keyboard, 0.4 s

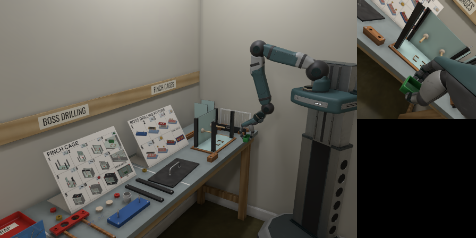R 421 703 1736, -3 100 -4, -83 0 56, 30, tips 16 23 124, 21 67 125, 4 68 125. Base. Camera 798, -1 31 95, 100 2 0

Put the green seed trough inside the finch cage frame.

> a40 f10 w26 e1 x15
